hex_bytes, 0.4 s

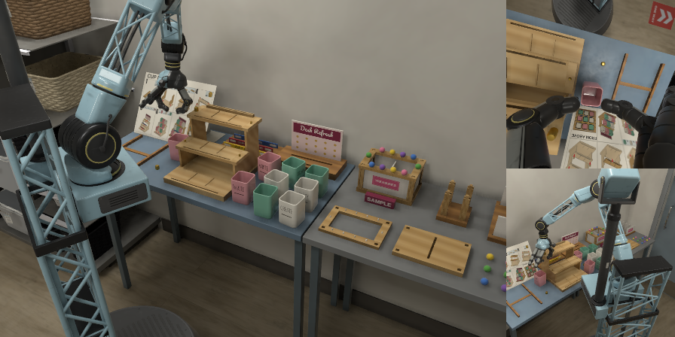R -357 774 1734, -11 99 -12, -93 -6 36, 33, tips 0 -30 158, 30 125 157, 0 27 160, -30 124 157. Base. Camera 1020, -2 52 85, 100 3 0

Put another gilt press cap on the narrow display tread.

A05A1EBE17D46B4960C6D800800800800800800800800800800800800800800800
